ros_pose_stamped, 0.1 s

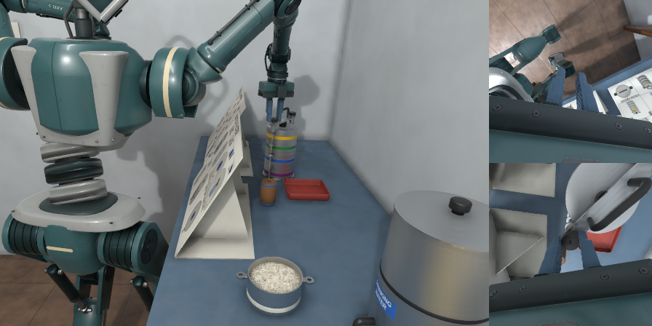R 381 -439 237, 1 0 -100, 50 -86 0, 26. L 281 110 321, -1 0 -100, 80 -59 -1, 18. Base. Camera -748 -479 521, 92 11 -38, 14 -99 5
right_pose: {position: {x: 0.3811, y: -0.4389, z: 0.2370}, orientation: {x: -0.965, y: -0.262, z: -0.004, w: 0.001}}
right_gripper: {position: 0.0259}
left_pose: {position: {x: 0.2811, y: 0.1098, z: 0.3210}, orientation: {x: -0.893, y: -0.450, z: 0.002, w: 0.003}}
left_gripper: {position: 0.0178}
base: {forward: 0.0000, left: 0.0000, turn_left: 0.000}

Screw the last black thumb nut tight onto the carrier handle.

right_pose: {position: {x: 0.3811, y: -0.4389, z: 0.2340}, orientation: {x: -0.888, y: -0.460, z: -0.004, w: 0.002}}
right_gripper: {position: 0.0409}
left_pose: {position: {x: 0.2811, y: 0.1099, z: 0.3210}, orientation: {x: -0.893, y: -0.450, z: 0.002, w: 0.003}}
base: {forward: -0.0002, left: 0.0000, turn_left: 0.000}
